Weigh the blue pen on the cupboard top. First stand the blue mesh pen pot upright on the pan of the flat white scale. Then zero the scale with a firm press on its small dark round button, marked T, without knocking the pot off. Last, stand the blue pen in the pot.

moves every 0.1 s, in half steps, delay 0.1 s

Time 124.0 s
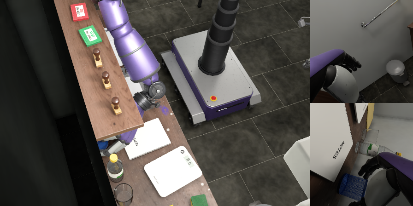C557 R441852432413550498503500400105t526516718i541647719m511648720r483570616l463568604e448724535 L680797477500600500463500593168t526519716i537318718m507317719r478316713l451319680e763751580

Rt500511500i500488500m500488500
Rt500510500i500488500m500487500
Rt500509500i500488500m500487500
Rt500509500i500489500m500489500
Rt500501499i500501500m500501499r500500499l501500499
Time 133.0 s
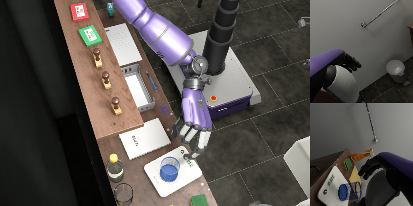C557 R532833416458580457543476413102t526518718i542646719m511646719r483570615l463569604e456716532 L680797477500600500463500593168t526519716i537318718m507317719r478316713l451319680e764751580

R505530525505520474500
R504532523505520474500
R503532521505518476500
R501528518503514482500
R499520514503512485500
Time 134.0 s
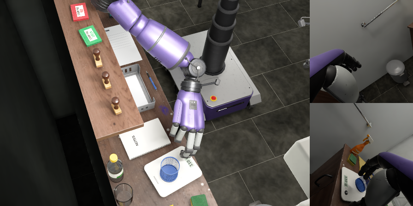C557 R535846424477593471511473404102t526518718i542646719m511646719r483570615l463569604e450728531 L680797477500600500463500593168t526519716i537318718m507317719r478316713l451319680e764751580

hold
R497498502t515507502i501510500m500503501
Rt563540495i502543493m500526503r500495513l501499505
Rt592581470i503569478m499566497r495527572l498502534
Rt577614438i503579461m497595475r486610592l484551575
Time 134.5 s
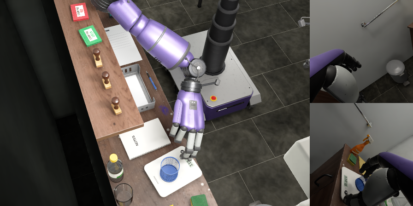C557 R535847424477593471511473404103t570540718i543676716m511664722r483566625l463567608e450727531 L680797477500600500463500593168t526519716i537318718m507317719r478316713l451319680e764751580

Rt513620421i502554465m496588458r487669545l466626553
Rt474586439i502530475r493642488l470634509
Rt484535472i501513487r500567469l479583474
Rt493507495i497497505m500498501l497521486
Rt500482515i486451538m499455529r501478515l498498501
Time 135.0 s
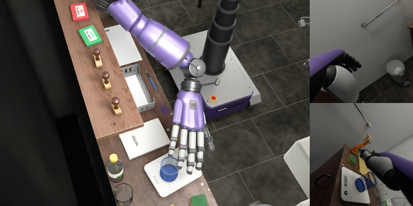C557 R535846424477593471511472405054t607677631i547748672m507766681r470742682l429706658e450727531 L680797477500600500463500593168t526519716i537318718m507317719r478316713l451319680e764751580

Rt483459524i482393552m499363528r505401528l505459521
Rt465436519i489359533m502326462r510342479l522389508
Rt444425496i498391506m504375420r511365421l530372453
Rt453443490m504453432r507435417l521415426
Rt469467488i501483496l511476447
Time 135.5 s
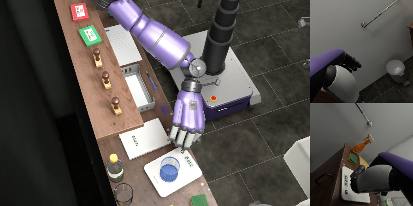C557 R535847424477593472511474404000t558600650i530594721m510580647r482572644l453573642e451727531 L680797477500600500463500593168t526519716i537318718m507317719r478316713l451319680e763751580

Rt487489493i501493498m500499496r500498488l504500481
Rt496496497i501493498m500500492r500501492l502501493
R498510504t498497498i500497499m500500493l502501495
R498528504i499500500
R499542503499500498500i500501500
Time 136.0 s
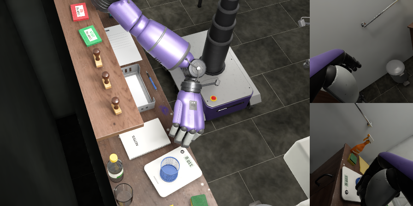C557 R535848425477593471511473404000t537578641i530582717m511577631r483570617l461568604e451727531 L680797477500600500463500593168t526519716i537318718m507317719r478316713l451319680e763751580

R499550503r500500499
R498542504i500501500
R498528504i500500501
R498512504i500501501
hold
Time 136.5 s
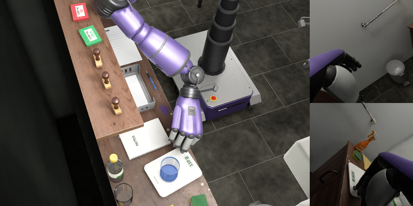C557 R535859424477593471511473404000t537577640i530584718m511576630r483570616l461568604e453732527 L680797477500600500463500593168t526519716i537318718m507317719r478316713l451319680e764751580

hold
R499498503
R499502503
R498506501
R497508502
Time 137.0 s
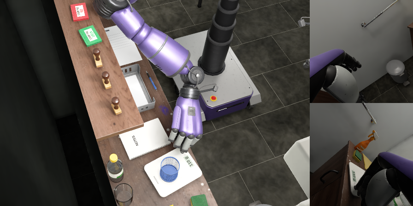C557 R535860425478593471511473404000t537577640i531584718m511576630r483570616l461568604e454732527 L680797477500600500463500593168t526519716i537318718m507317719r478316713l451319680e763751580

R497506502
R498506504i500499500
R498508504
R498508501i499499500
R497510502
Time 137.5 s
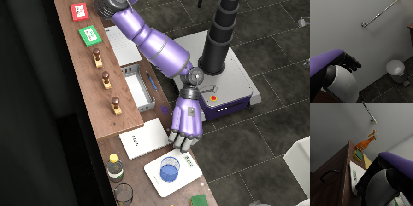C557 R535861424478593470511472405000t537577640i530583718m511576630r483570616l461568604e454733526 L680797477500600500463500593168t526519716i537318718m507317719r478316713l451319680e764751580

R498514504e533496474
R499498503500500500500i500498499e527498479
Ri500497499e524500481
R497502502 L499500503
hold
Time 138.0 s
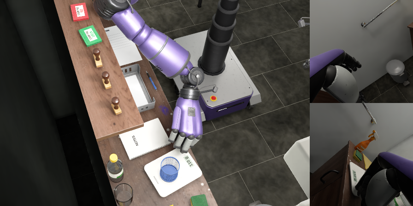C557 R536861424478593470511471405000t537577640i530582717m511576630r483570616l461568604e454733526 L680798477500600500463500593168t526519716i537318718m507317719r478316713l451319680e764752580

hold
Ri500499500
R498500504
R496488505i499502500
R496474505i499503501 L499498503
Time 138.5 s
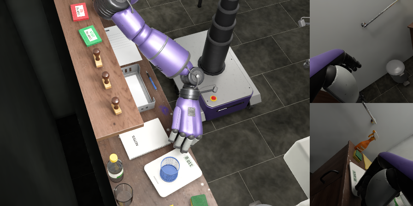C557 R535861424478593470511472405000t537577640i531581717m511576630r483570616l461568604e454733526 L680797477500600500463500593168t526519716i537318718m507317719r478316713l451319680e764751580

R497454502
R498438504i499503501
R499452503
R499480503
hold
